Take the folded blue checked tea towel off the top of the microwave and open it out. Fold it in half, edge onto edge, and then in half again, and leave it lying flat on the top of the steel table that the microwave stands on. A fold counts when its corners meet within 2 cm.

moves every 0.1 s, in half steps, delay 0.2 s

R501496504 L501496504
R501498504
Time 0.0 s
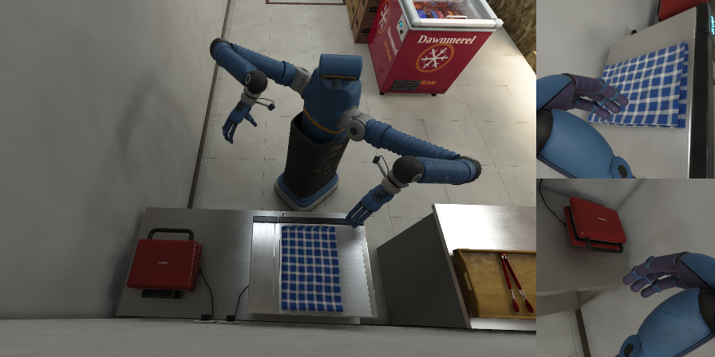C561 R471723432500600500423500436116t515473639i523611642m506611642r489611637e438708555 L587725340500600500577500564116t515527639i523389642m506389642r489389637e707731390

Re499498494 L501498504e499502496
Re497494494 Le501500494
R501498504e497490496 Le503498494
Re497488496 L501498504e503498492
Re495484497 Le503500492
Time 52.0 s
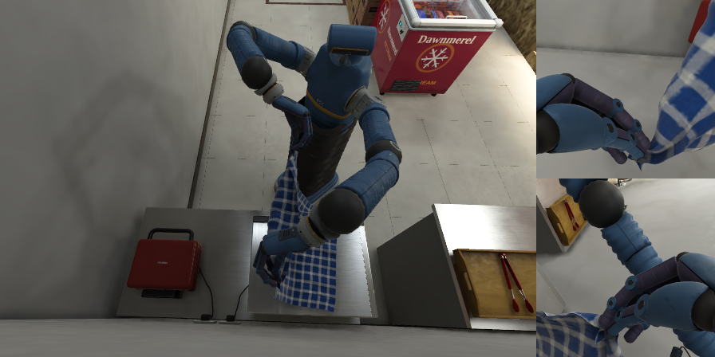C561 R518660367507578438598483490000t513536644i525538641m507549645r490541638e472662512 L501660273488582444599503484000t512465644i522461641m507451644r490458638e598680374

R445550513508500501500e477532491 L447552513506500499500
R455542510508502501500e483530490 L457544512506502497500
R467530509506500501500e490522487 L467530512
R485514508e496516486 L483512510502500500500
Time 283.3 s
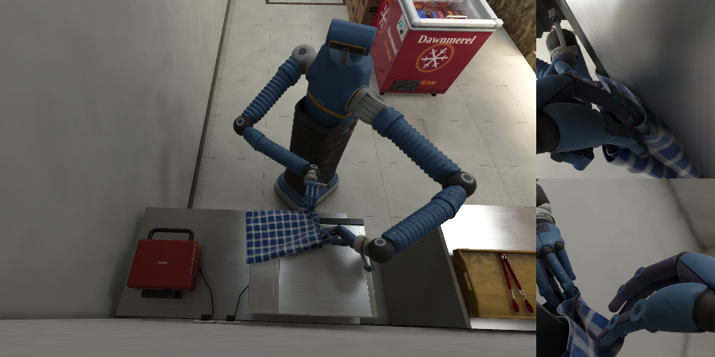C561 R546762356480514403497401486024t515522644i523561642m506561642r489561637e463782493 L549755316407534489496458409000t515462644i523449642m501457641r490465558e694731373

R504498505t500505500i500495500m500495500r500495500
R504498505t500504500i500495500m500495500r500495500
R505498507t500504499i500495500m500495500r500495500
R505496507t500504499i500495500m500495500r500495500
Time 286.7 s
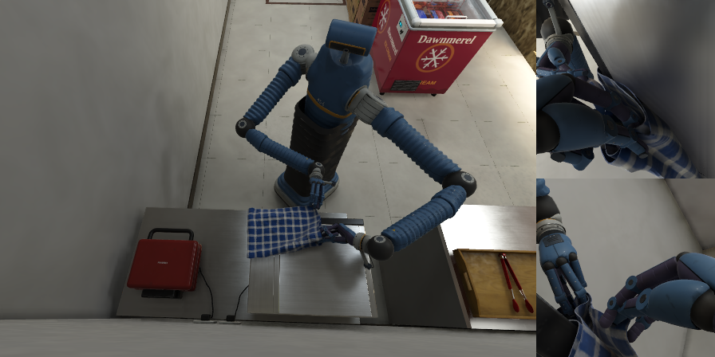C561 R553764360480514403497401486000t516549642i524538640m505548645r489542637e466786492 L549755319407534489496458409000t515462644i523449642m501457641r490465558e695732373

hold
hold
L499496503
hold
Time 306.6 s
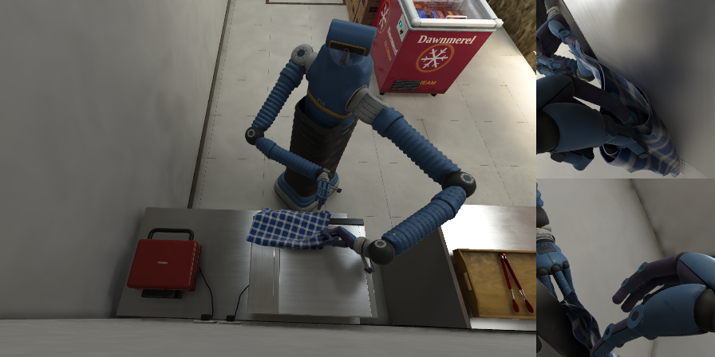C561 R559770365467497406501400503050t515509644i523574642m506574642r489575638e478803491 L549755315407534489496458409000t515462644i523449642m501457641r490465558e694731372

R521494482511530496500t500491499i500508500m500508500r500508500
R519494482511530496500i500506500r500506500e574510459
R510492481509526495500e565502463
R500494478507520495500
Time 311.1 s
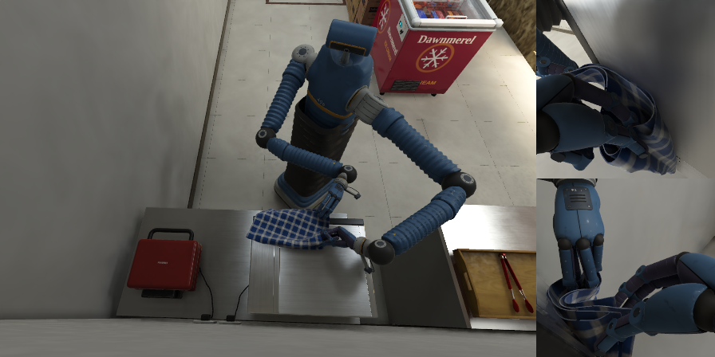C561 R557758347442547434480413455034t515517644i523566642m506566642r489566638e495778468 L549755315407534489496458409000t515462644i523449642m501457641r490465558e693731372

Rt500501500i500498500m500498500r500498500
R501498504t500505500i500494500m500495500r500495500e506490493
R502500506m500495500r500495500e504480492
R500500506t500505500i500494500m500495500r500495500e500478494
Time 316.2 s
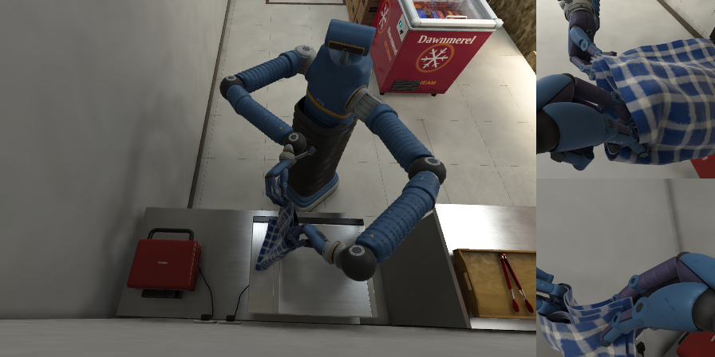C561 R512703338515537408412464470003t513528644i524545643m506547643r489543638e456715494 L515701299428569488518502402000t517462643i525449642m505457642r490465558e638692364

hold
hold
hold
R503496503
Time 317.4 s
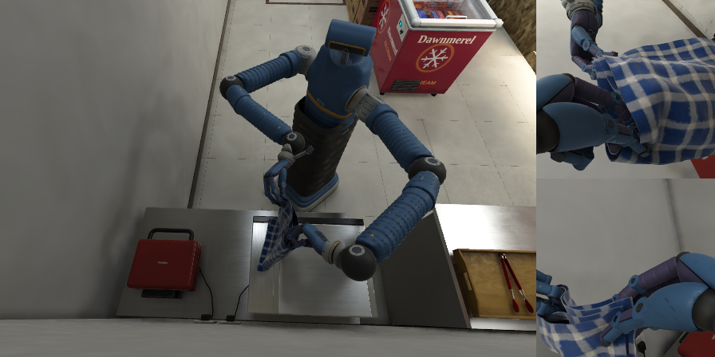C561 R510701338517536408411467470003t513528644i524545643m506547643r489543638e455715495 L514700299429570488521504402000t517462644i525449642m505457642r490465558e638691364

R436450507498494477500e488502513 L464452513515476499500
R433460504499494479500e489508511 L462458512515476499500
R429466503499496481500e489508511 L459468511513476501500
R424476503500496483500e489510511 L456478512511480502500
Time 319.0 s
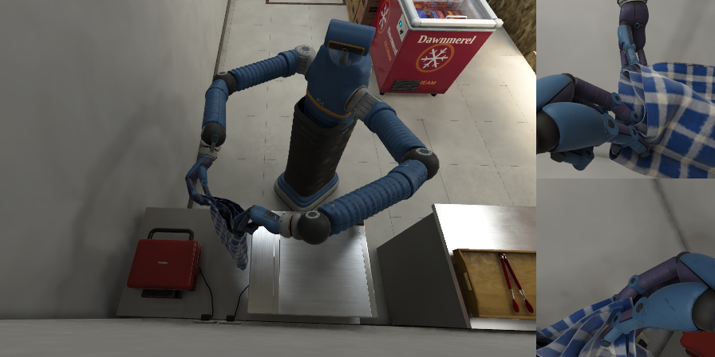C561 R451689334542527413409505458003t513528644i524545643m506547643r489543638e445719506 L478689307433570475567541437000t518462644i525449643m505458642r490465558e629684367

R440532478503496497500 L468532518509478512500
R449548477501496497500 L477546517505476509500
R465558475501496497500 L483558513500476506500
R478562476 L490564512495476504500
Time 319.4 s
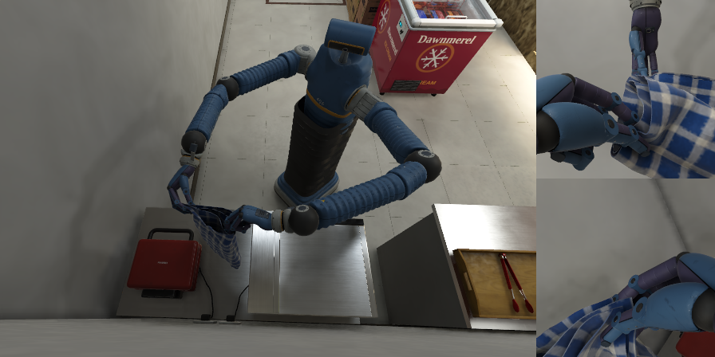C561 R435696328546528416412509454003t513528644i524545643m506547643r489543638e449721500 L470697310432566468572553455000t518462644i525449643m505458642r490465558e631685367

R487566477500498500500 L495566510494476500500
R490566478498498501500 L497566510493476498500
R490568480498498501500e533530464 L495568508494478496500
R492568484e528516466 L495566508496480495500
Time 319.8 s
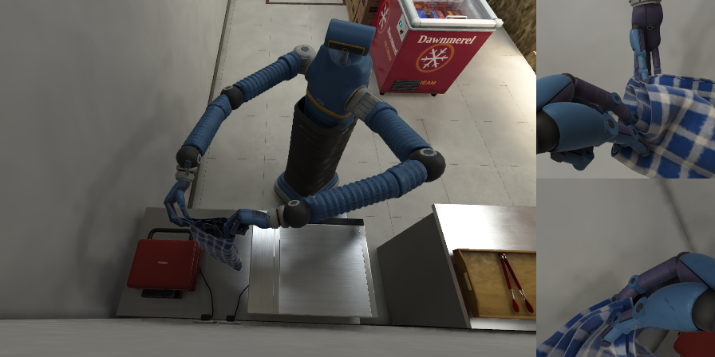C561 R430710321549528417413510452003t513528644i524545643m506547643r489543638e454729493 L468712310437564455578553467000t518462644i525449643m505458642r490465558e634683367

R495560487e527512469 L498556505498482494500
R498548490500500500500e528508472 L499546503498484494500
R502544493e526506473 L499540503500486494500e465492504
R502548495e525514476 L501546502501488491500e469508497
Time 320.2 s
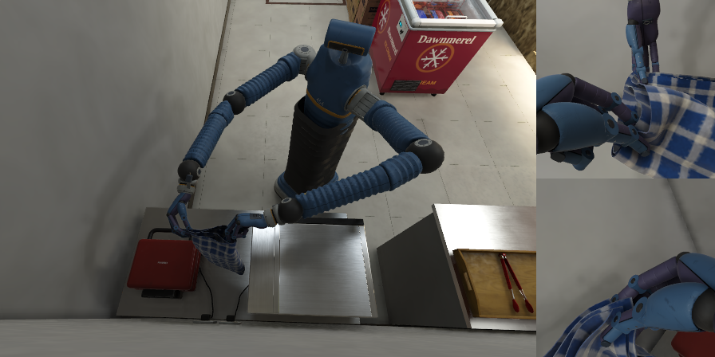C561 R428725317550527418413510451003t513528644i524545643m506547643r489543638e457733489 L467726310447564445584550477000t518462644i525449643m505458642r490465558e630676371

R504544494e525514476 L498540501500488489500e469512492
R504550494e525520476 L498544501500488487500e467516493
R503560497500502500500e525530476 L498552501500488483500e462514495
R503566497500504500500 L496558501500488478500e452512497
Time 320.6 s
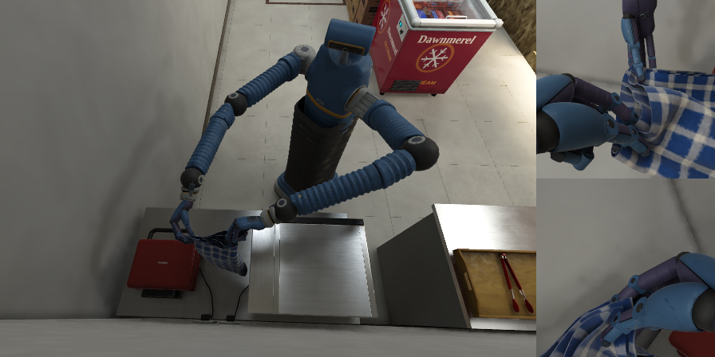C561 R428736314550527418413510451003t513528644i524545643m506547643r489543638e459734487 L468736309456568441588544486000t518462644i525449643m505458642r490465558e625674373

R502560499500504500500 L494552502500490477500e450512497
R505552502500504500500 L496544501499492479500e452510499
R506542504 L499536503499494481500e458508501
R507526506500502500500 L500522504499496485500e464506501
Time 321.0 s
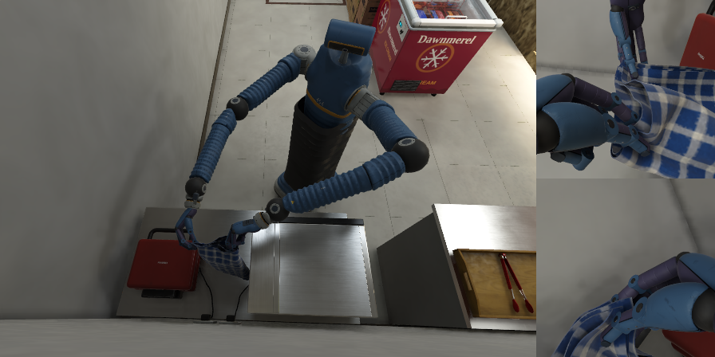C561 R428750312548527417412510453003t513528644i524545643m506547643r489543638e460740486 L468749308472573438595530493000t518462644i525449643m505458642r490465558e618675372

R505512509 L501510504
hold
hold
hold
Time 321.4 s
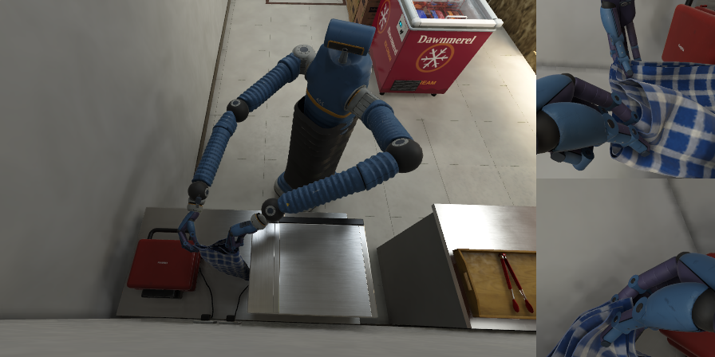C561 R428756311547528416412510454003t513528644i524545643m506547643r489543638e461743485 L468754308480575437597522495000t518462644i525449643m505458642r490465558e613676372

L501496504
hold
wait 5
R503504507491506499500 L497504503505496496500e473504502
R500512506485510499500 L494514502510494492500e461504504
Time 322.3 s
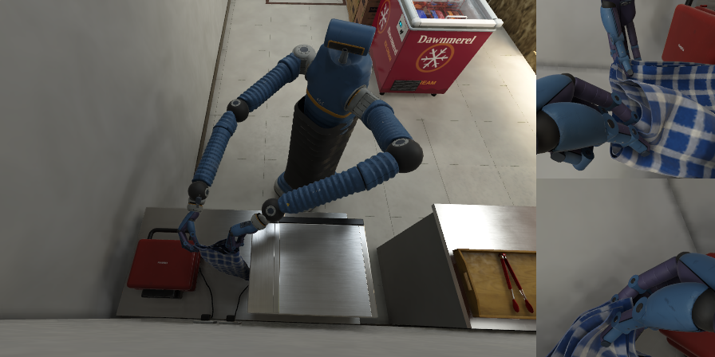C561 R428756311547528416412510454003t513528644i524545643m506547643r489543638e461743485 L468754308479575437597522495000t518462644i525449643m505458642r490465558e613676372

R498516507485510499500e507522495 L493516503512496493500e461506504
R501512508487510499500e507524495 L493512505511496494500e468510501
R509512507489508498500e509538495 L497510503509496495500e471514498
R511508507487506499500e512556493 L497510503509496495500e473518495
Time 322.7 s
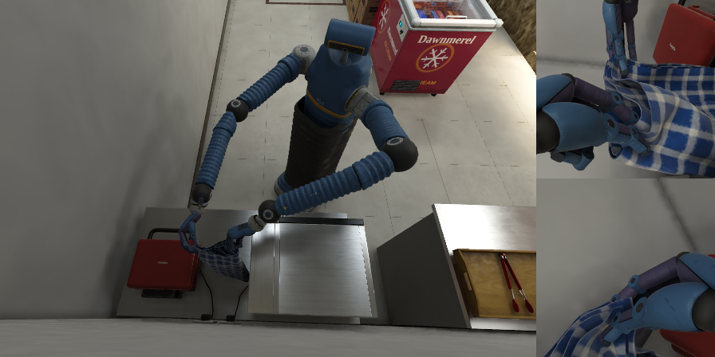C561 R427759310542520411409507459003t513528644i524545643m506547643r489543638e460744486 L467758308485580442598518499000t518462644i525449643m505458642r490465558e609676373

R509512507487508499500e520574490 L497512503509496495500e475526490
R507516506483510500500e535592485 L493516505511496494500e475536486
R501518504480512499500 L493518503512494491500e476544481
R498528505480512499500 L493522503514492491500e475550479
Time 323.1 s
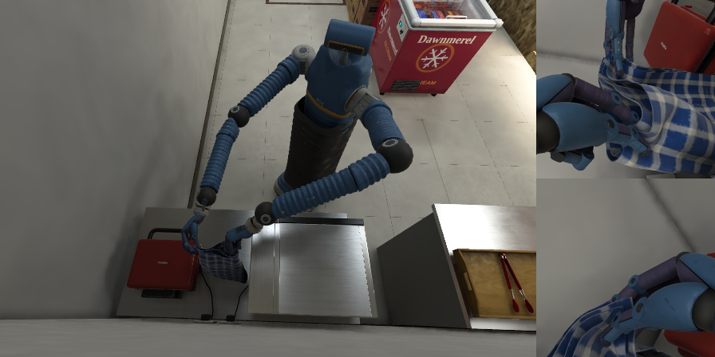C561 R427761310537511408407504464003t513528644i524545643m506547643r489543638e460756487 L466761308490584447599514504000t518462644i525449643m505458642r490465558e606678373

R498534507480510499500 L493528509510490492500e474550482
R498538511483506500500 L494534519506488493500e475544486
R499538520488498502500 L496534529498486494500e474532493
R498528529495492504500 L497528537492486495500e477522496
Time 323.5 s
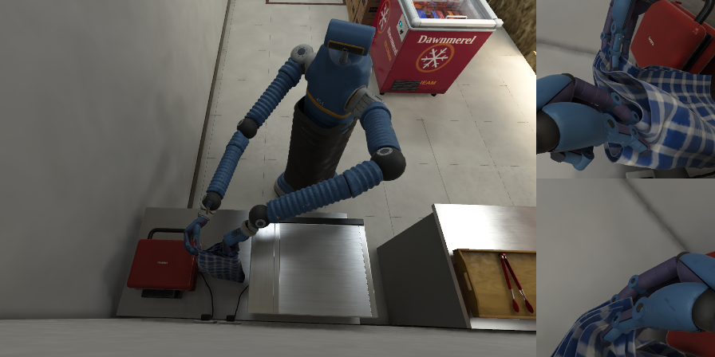C561 R426768310530498405405501470003t513528644i524545643m506548643r489543638e470778485 L465768309498589455599507511000t518462644i525449643m505458642r490465558e603685370

R496522536498486505500 L497528544488486496500e478526493
R500520534501482508500 L498526546484486497500e479530491
R499522532504482509500 L499526543483488496500e481536490
R499522530504482509500 L502528540485488495500e479542489
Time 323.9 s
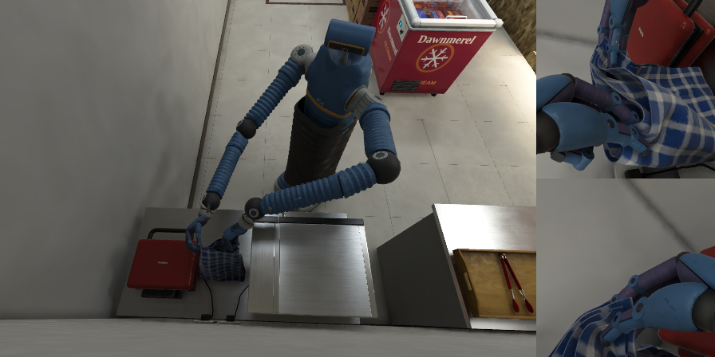C561 R425775316536496407407496464003t513528644i524545643m506548643r489543638e468784489 L465775316506586450598505521000t518462644i525449643m505458642r490465558e600689368

R500530530504480509500 L503530535486490497500e478548487
R500532530504482509500 L500532534486492497500e478552487
R498532529504482511500 L499534532486492497500e476556488
R498534529504484511500e500484494 L499536532486492497500e477562489
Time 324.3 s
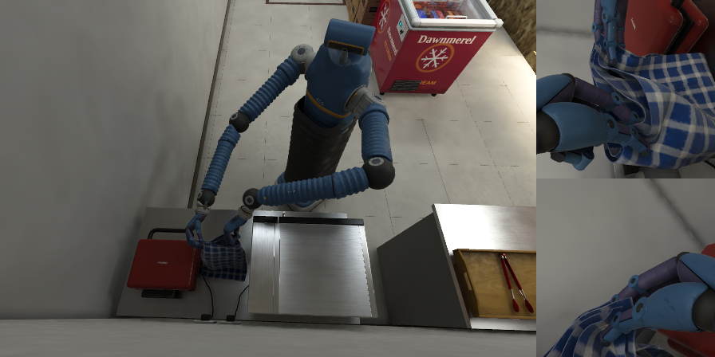C561 R426780321547500412412492453003t513528644i524545643m506548643r489543638e458778496 L465781322512581442596505528000t518462644i525449643m505458642r490465558e598696366

R499528526504486509500e506492487 L500532530488494496500e478556491
R503526520503488507500 L500526523490496497500
R500510513500492506500 L501512515493498498500
R503500507
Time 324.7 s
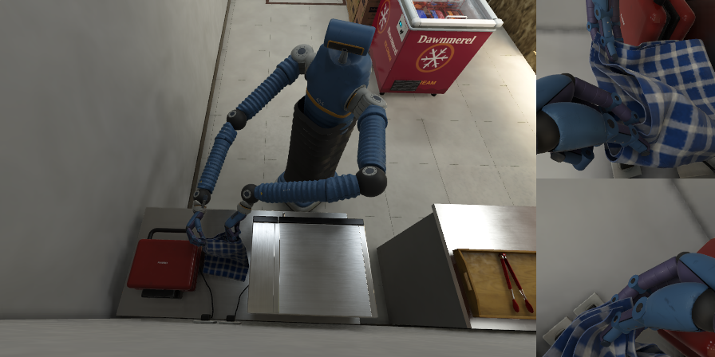C561 R425789326557506418419487443003t513528644i524545643m506548643r489543638e455775498 L465789328518574436594506532000t518462644i525449643m505458642r490465558e595707363

hold
hold
hold
hold
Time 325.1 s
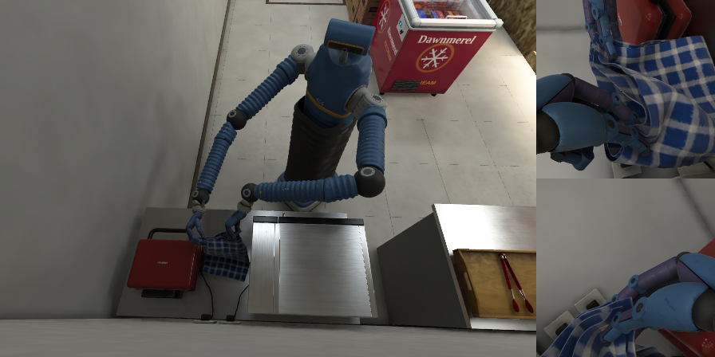C561 R426790327559508420421485440003t513528644i524545643m506548643r489543638e455775498 L465791329519572434594506533000t518462644i525449643m505458642r490465558e593708363

hold
R501508521500492506500 L503506518498500501500
R503518535501486515500 L504518533494500502500
R499524543501482519500 L504524539494498500500
R501522542501480519500 L503524542493500498500
R501524542499480520500 L505524541492500501500
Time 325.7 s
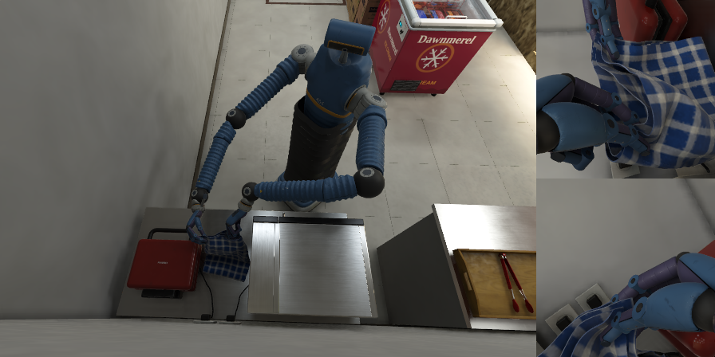C561 R426793330562511422424482437003t513528644i524545643m506548643r489543638e453775500 L465792332518572433594507533000t518462644i525449643m505458642r490465558e593709363

R501524542499482520500 L507526540492500501500
R505526543497482520500 L507526540494500500500e476514505
R503524544497482520500 L505526543494502500500e474514505
R503526544495484521500 L505524543492502501500
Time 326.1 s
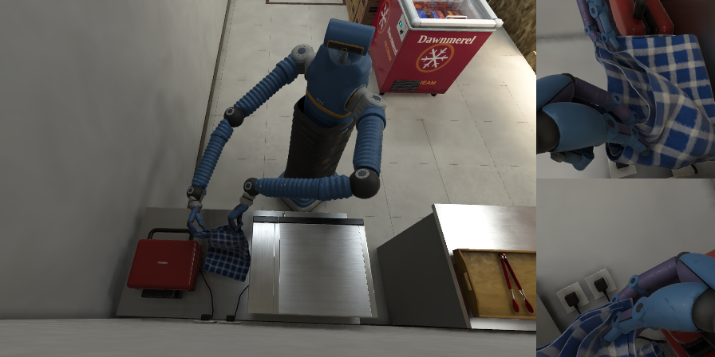C561 R426800339570521432438471427003t513528644i524545643m506548643r489543638e451775503 L466799340518568429594509533000t518462644i525449643m505458642r490465558e590712364

R503524542493484522500 L505526543493502503500e484540497
R505526541491484522500 L505528543494502502500e493556492
R505526541491484521500 L507530540494504502500
R505526543489484521500 L507528540493504503500
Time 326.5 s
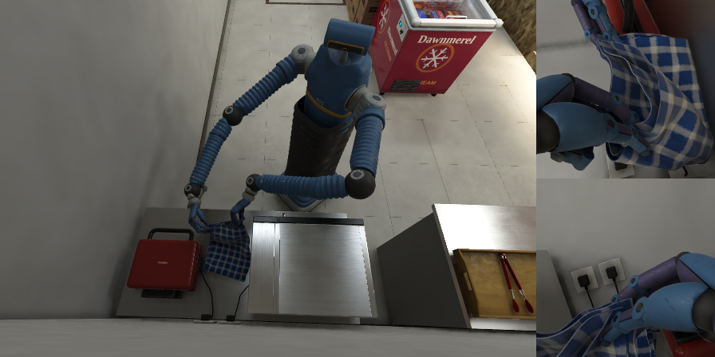C561 R427807348574531440453459422003t513528644i524545643m506548643r489543638e449776507 L467805349516564425594512531000t518462644i525449643m505459642r490465558e587715364

R505524543489486523500 L506528545491504504500
R504526544489486523500 L506530545493504505500
R505526543487486522500 L505528543493504505500
R507524540489486521500 L506528538493504503500
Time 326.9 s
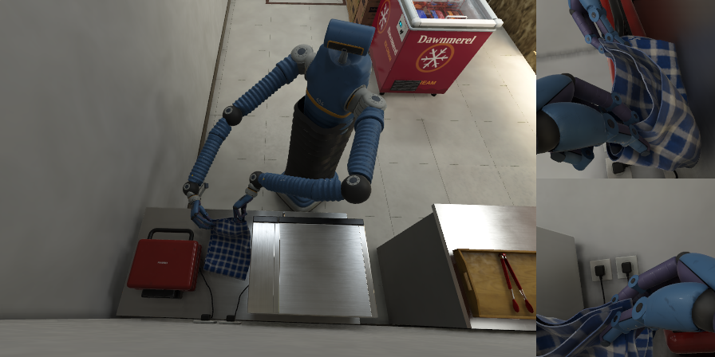C561 R428814357574539445470447421003t513528644i524545643m506548643r489543638e447780510 L468812357513561422595515527000t518462644i525449643m505459641r490465558e585723363

R506520534490488519500 L504524535494504502500e477518507
R502510523493492511500 L505512524496502501500
hold
hold
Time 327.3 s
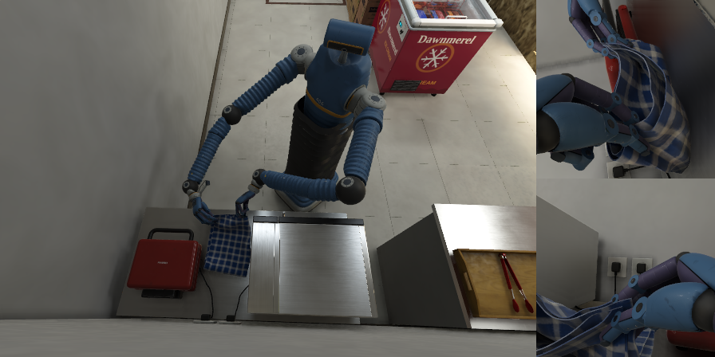C561 R428820364573546449486437424003t514528644i524545643m506548643r489543638e446782513 L469818365509558419595519524000t518462644i525449643m505459641r490465558e582727364

R503496503 L501496502
hold
R502496506 L501498502
R500506511492498507500 L505510507494504502500
R500516517487496516500 L506522511491506504500e500540496
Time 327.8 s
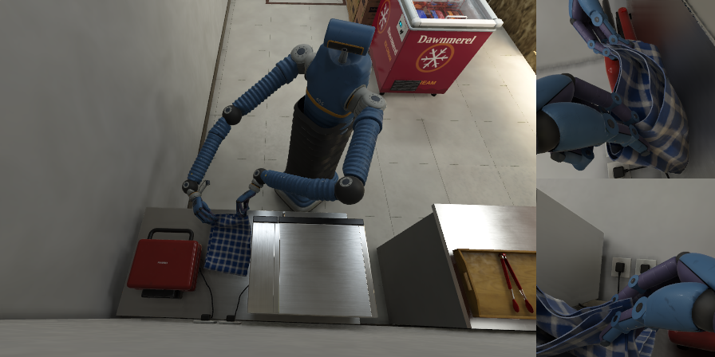C561 R428821365573547450488436424003t514528644i524545643m506548643r489543638e446782513 L469819366508557418595519523000t518462644i525449643m505459641r490465558e581727364

R501524521484496519500e517520487 L509526512489506504500e506560493
R501520521484496519500e512520491 L511524511487506505500e501550497
R502530523483496517500 L512536515488506502500e493544503
R500518522481496518500 L507522512487506505500
